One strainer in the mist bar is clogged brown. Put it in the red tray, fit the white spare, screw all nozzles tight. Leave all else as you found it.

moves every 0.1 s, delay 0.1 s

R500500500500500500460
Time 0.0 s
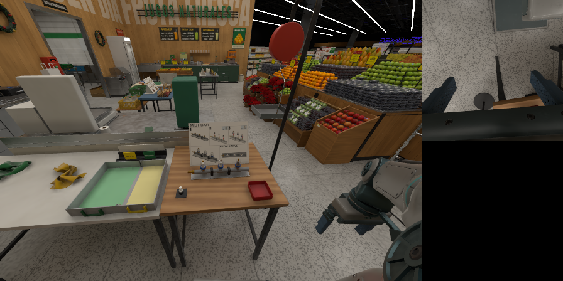C533 R597620299501600500400501503110e537529243

R496501508500505500460
R490503521500514500460
R483505534499525500483
R478506544499535500500
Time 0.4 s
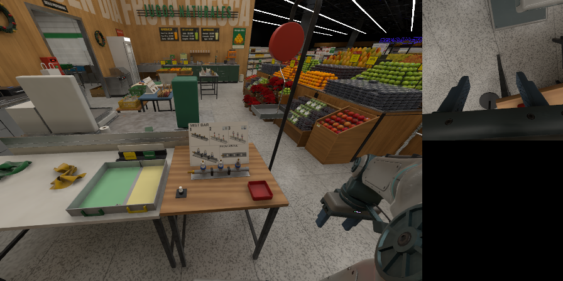C533 R593622307501600500403501524060e538529247

R476507549500540500500
R475507550500541500500
R475507549500541500500
R475507550501542500500
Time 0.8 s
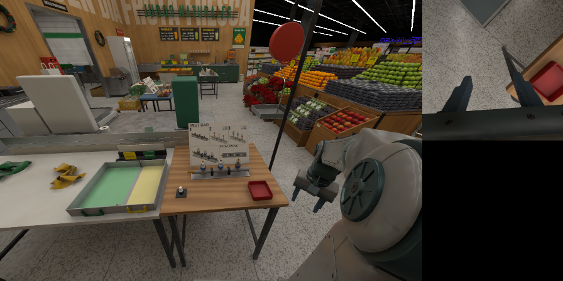C533 R583624326500600499428501570060e540529257

R476506550501542500500
R476506550501542500500
R475507550500542500500
R475507550500541500500
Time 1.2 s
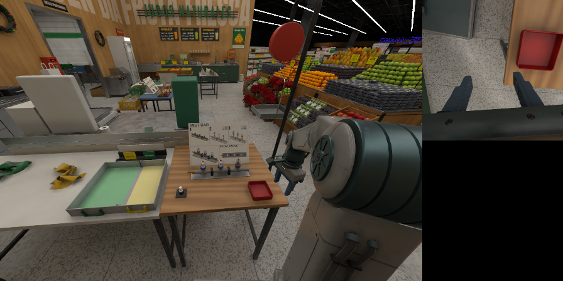C533 R571627351500600499492501600060e543531277

R476507550501541499500
R476507550501542499500
R476507550501542500500
R476507550500541500500
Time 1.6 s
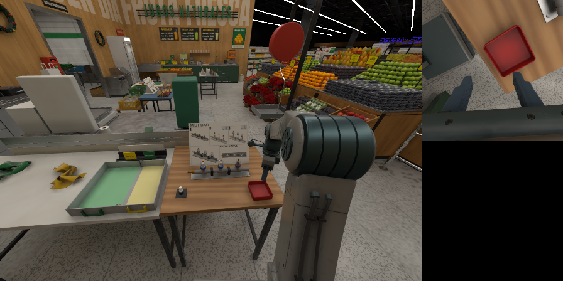C533 R562630370500600500545500589060e542536290

R476506549500541500500
R475507550501542499500
R475507550501542499500
R476507550501541499500
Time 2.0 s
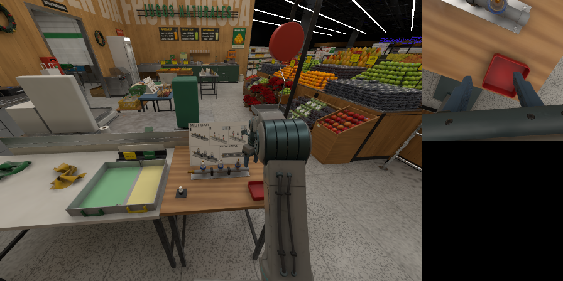C533 R551633392500600499589500545060e536545308

R479506544501536500500
R482505536500528500500
R489503523500517500500
R495502510
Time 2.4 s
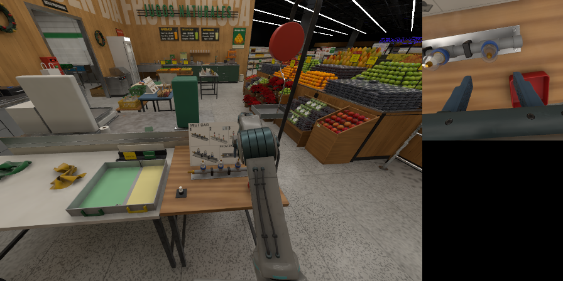C533 R542635410500600499600500498060e530559324

R499500501501501500500
hold
hold
R501505504
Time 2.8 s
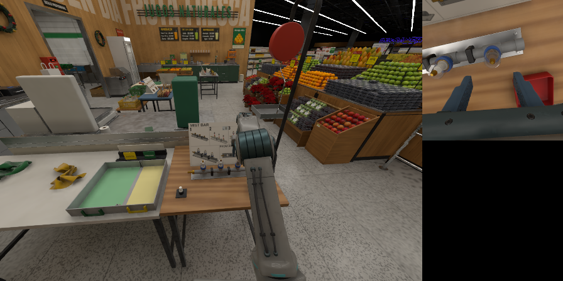C533 R542636411500600500600500496060e529561325

R501512509
R501520510
R501523507
R501523503
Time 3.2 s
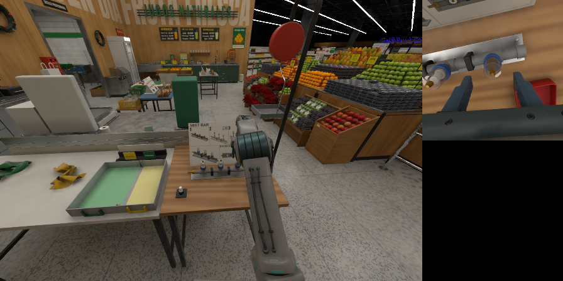C533 R542642414500600500600500496060e529565328

R500523501
R500523500e493508505
R500522499e491508505
R500515500
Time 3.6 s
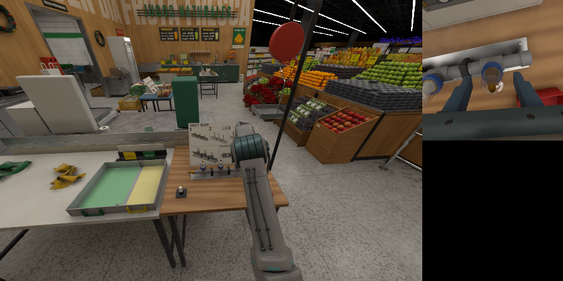C533 R542652415500600500600500496060e528568331

R501506500
R500501500
R499500500500500500460
R500500500500500500460
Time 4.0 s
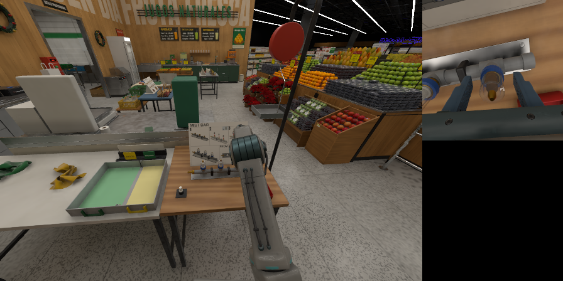C533 R542655415500600500600500496045e527570332

R500500500500500500460
R500499500500500500490
R500499500500500500490
R500499500500500500490
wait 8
R500498500500477500500
R500498500500454500500
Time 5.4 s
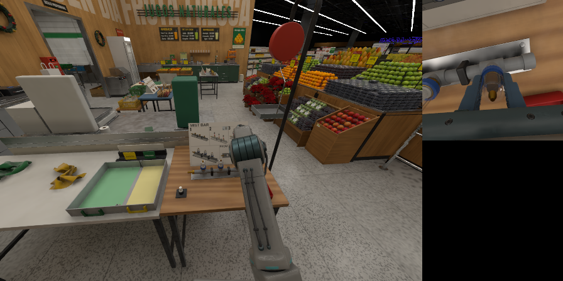C533 R542655415500600500600500496030e527570332

R500498500500445500500
R500498500500444501500
R500498500500444501500
R500499500500445501500
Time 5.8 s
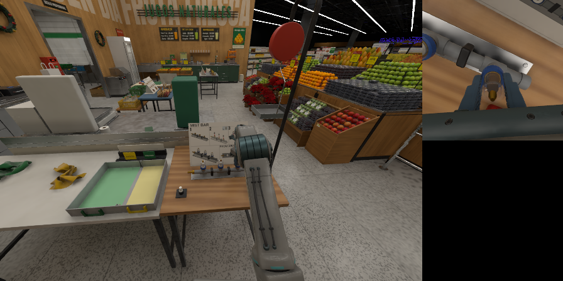C533 R542655415500600500568500573030e533569332

R500499500500445501500
R500499500500445501500
R500499500499445501500
R500499500499445501500
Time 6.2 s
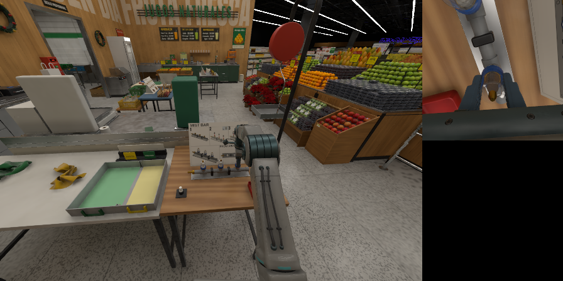C533 R542655415501600500502500600030e537568331

R500499500499445501500
R500499500499445501500
R500499500499445501500e517503501
R500499500499445501500
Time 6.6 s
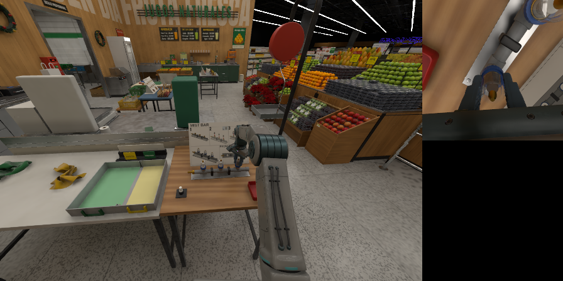C533 R542655415501600501427500568030e542568331

R500499500499445501500
R500499500499445501500
R500499500499445501500
R500499500499445501500
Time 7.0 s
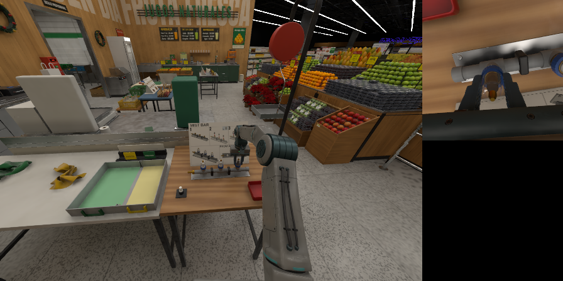C533 R542655415500600501400500492030e549568331

R500499500499445501500
R499499500499445501500
R499499500499446501500
R499499500499445501500
